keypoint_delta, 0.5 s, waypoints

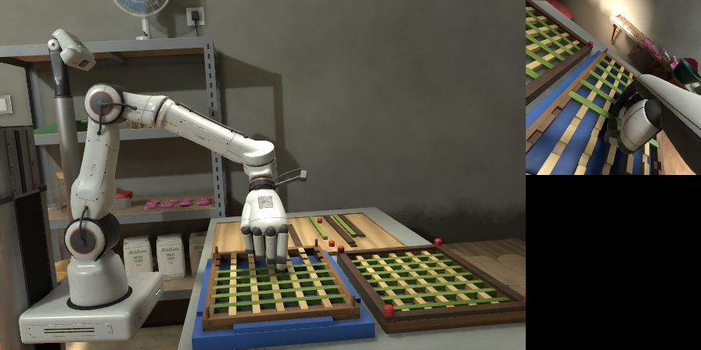R 18 366 953, 3 100 0, 5 0 -100, 0, tips 24 51 155, 26 81 157, 9 64 89, -14 61 80, -32 60 72. Base. Camera 1171, -1 14 99, 100 6 0

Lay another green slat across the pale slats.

R501488502498500506500500494t500496500i500505500m500499504r500500503l500499502 B500500500
